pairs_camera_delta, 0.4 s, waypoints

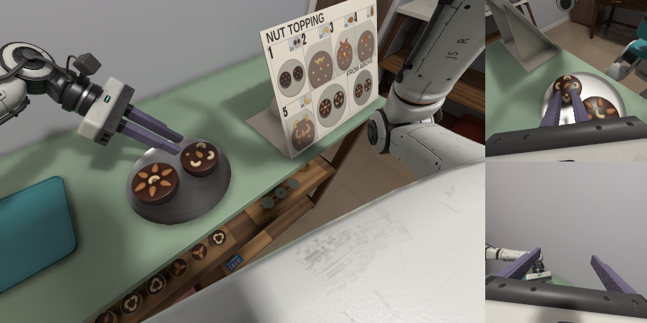R -28 -255 212, -89 -31 32, 44 -74 51, 128. L -154 -41 484, 71 41 57, 3 80 -60, 24. Camera 444, 0 -60 -80

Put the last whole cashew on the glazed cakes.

R: position x=+0 y=+0 z=+0 rotation rx=+0.0 ry=+0.0 rz=+0.1 | L: position x=+22 y=+8 z=+12 rotation rx=+0.1 ry=+0.0 rz=+0.0 grip=-2
